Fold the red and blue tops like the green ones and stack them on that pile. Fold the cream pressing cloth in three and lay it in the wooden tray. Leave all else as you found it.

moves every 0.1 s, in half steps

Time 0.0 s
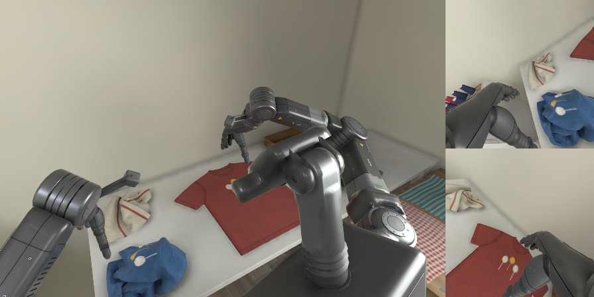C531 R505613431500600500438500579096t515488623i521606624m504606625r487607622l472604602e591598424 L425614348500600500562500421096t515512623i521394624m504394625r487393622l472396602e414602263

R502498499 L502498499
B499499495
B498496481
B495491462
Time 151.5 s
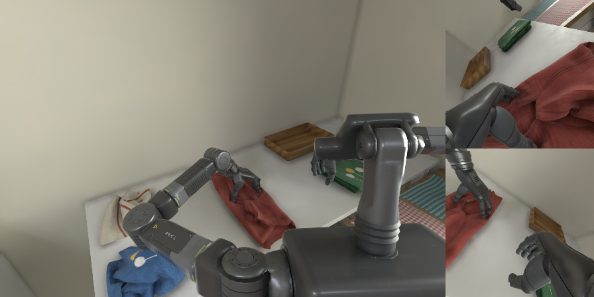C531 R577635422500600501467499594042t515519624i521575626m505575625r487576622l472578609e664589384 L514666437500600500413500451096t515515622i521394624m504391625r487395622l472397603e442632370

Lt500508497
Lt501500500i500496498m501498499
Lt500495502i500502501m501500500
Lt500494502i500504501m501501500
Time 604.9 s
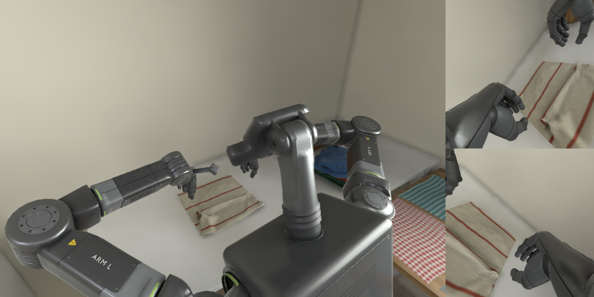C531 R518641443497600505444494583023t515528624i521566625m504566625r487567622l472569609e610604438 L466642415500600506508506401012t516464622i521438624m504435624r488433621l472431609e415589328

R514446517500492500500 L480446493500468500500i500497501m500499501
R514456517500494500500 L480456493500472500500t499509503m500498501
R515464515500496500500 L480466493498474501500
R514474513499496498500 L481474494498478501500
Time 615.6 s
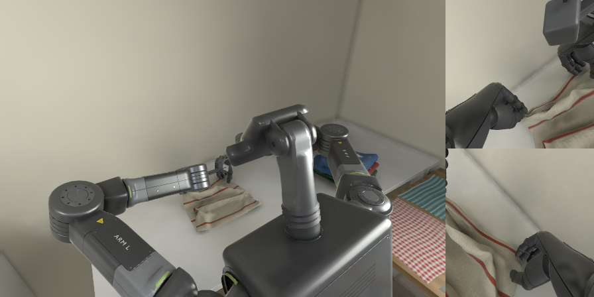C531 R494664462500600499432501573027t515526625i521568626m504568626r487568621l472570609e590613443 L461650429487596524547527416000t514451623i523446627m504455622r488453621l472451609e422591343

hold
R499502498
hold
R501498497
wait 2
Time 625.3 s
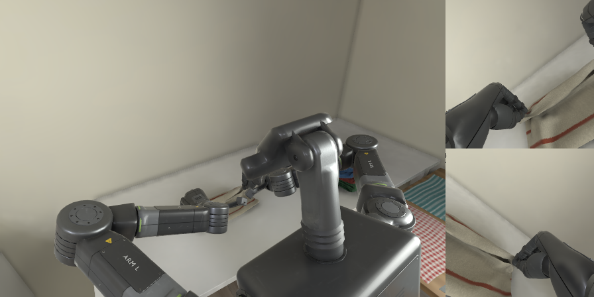C531 R515657439480591537455458579000t512549622i521547624m502553626r487547621l473549610e610618430 L471657411478589539543545422000t514451623i523446627m504455622r488453621l472451609e428597335

R506516485 L508518485505500502500
R505516488504500503500 L507518487505500502500
R505514488504500503500 L507518487504500503500
R503514489504500503500 L505516488
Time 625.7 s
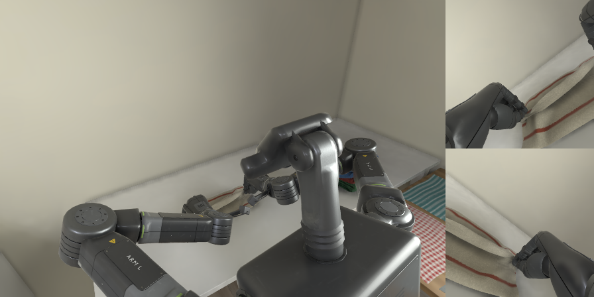C531 R516661437478589539456455578000t512549622i521547624m502553626r487547621l473549610e610621430 L472661408477587542543548424000t514451623i523446627m504455622r488453621l472451609e428600337

R504512491504500503500 L504512491503500501500
L502508495503500501500
L501502497
L501498497
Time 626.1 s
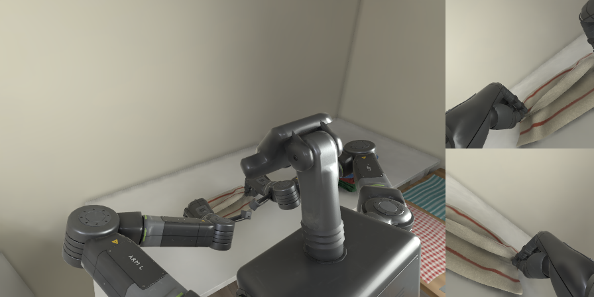C531 R516663436477588541457453577000t512549622i521547624m502553626r487547621l473549610e610622430 L473663407476587544542550424000t514451623i523446627m504455622r488453621l472451609e428602338

hold
hold
R499498498495500496500t507526485i498485492m503490494r500502500l499501500 L497498499494500497500t505474485i496522490m501503498r500498501l500499500
R497496499489500492500t505509495i499498498m502498497r500508501l500504500 L498496501487500493500t503492495i497509496m500495501r499492501l499494501
R496494502483500489500t503488501i500512501m501508499r500512501l500512500 L496494502481500490500t501513501i498493499m500488502r500488500l501489500e495478487
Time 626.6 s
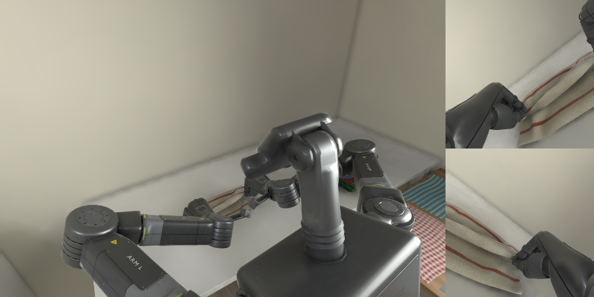C531 R516663436479590538456457579000t513549622i521548625m503554626r487549622l472550610e610621430 L473663407477589540543546422000t514451622i523446627m504454622r488451622l472449609e428602337

R496494502480500488500t502480502i500515501m501510499r500514500l500513500 L498494501479500486500t501519502i499489500m500486503r500485500l500484500
R497494504476500486500t503477503m501511500r500510500l500513500e495472503 L499494503476500486500t501524503i499487499m500489502l500488500
R497494504474500485500t502486502i500508500m501506500r500507500l500506500 L497492504473500483500t500518502i499494498m500488502r500493500l500493500
R496492505471500484500t500496501m500502500l500504500 L497492504468500483500t500506500i500499499m500493501
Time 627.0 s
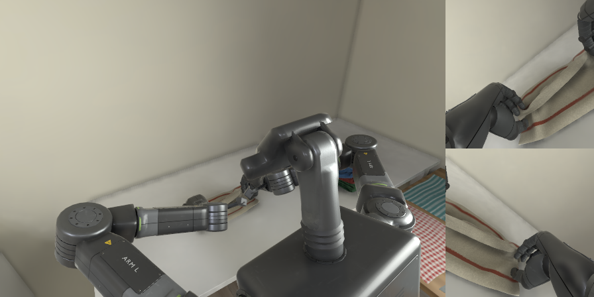C531 R516663436487596523453473584021t515528624i521563625m504565625r487563622l472565610e609617430 L473663408486596525547529416019t515472624i521434625m504441624r488436622l472434610e427598335

R496494505468500483500m500499500 L496492505467500481500t500499500i500502500
R496494505467500481500 L498494505467500481500
R496494505467500481500 L497494504466500480500e504488500
R495494503470500482500 L497494504467500481500
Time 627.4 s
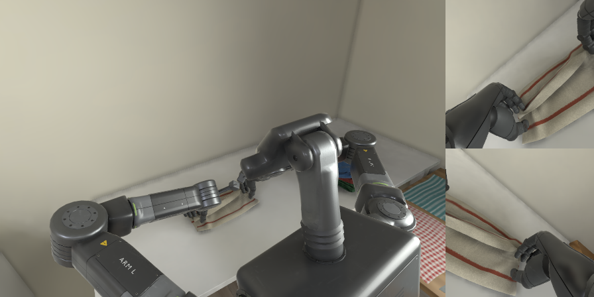C531 R516662437499600502451498587021t515528625i521564625m504564625r487565622l472567610e606613431 L472662408498600503549503413020t515471624i521435625m504436625r488435622l472434610e427595334

R496494502473500483500 L497494504470500482500
R496496502474500487500 L499496503474500485500
R497496504477500487500 L499498503477500487500
R496496502480500488500 L498496501480500488500
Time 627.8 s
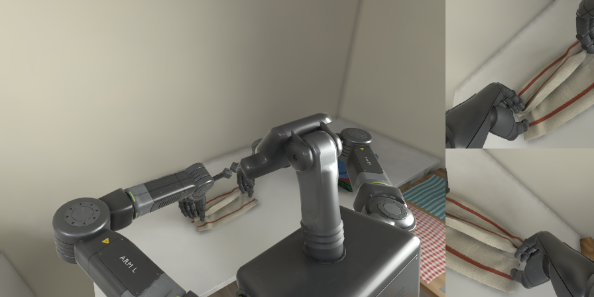C531 R515662437508599486452517586021t515529625i521564625m504564625r487565622l472567610e602612432 L472662408508599486548484414020t515471624i521435625m504436625r488435622l472434610e428595335

R498496501484500491500 L498498501484500491500
L499498498490500494500
R499498498496500497500
Re496492500
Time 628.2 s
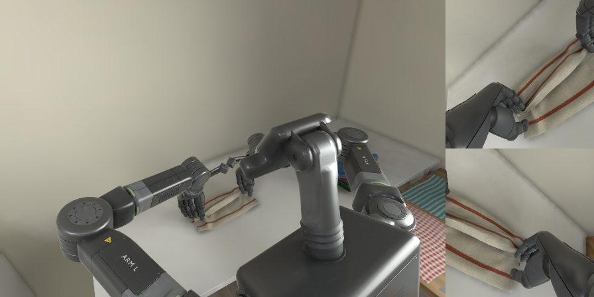C531 R515662437513596476453527584021t515529625i521564625m504564625r487565622l472567610e600612432 L472662408513596476547472416020t515471624i521435625m504436625r488435622l472434610e429596336

L499498498500500500500
hold
hold
hold
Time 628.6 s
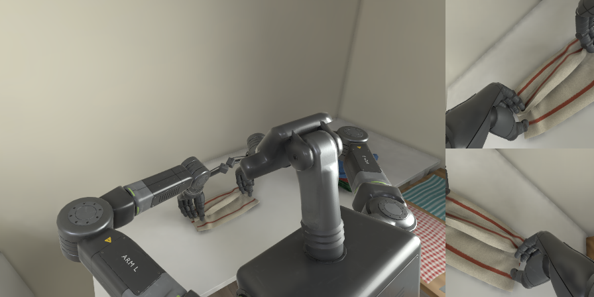C531 R515662437514596476453528584021t515529625i521564625m504564625r487565622l472567610e600610432 L472662408513596476547472416020t515471624i521435625m504436625r488435622l472434610e429596337

hold
R501498497
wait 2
R503502496 L503500496
R503504494 L503504494
R506506490 L505506493
R506504490 L502504492
